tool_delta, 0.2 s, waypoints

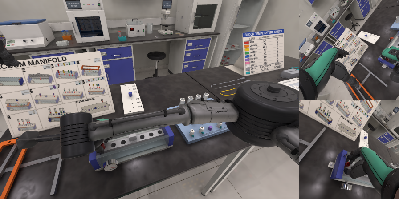R -164 370 232, -4 100 0, -14 -1 99, 20, tips 14 29 125, 24 64 125, 6 64 125, -10 42 59, -21 41 53. L -327 100 222, 0 100 0, -8 0 -100, 96, tips 15 12 123, 21 -106 124, 4 -106 125, -13 -107 122, -28 -104 102. Base. Head 5 27. Camera 1257, -1 61 79, 100 1 0

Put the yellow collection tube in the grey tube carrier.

R498501478500500499504t500497500i499502500m500502500r500498503l500500503 L500500500
